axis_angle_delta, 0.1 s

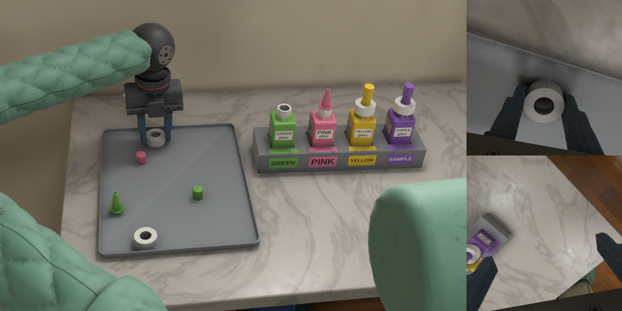R 760 -235 281, 0 0 -100, -34 -94 0, 110. L 744 441 24, 0 0 -100, 31 -95 0, 39. Camera -261 214 829, 77 5 -64, 10 -99 4

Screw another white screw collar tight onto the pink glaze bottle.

right position: 0.0 0.0 0.0
left position: 0.0 -1.1 3.3; rotation: 0.01 -0.09 1.00 4.5; gripper: 3.3
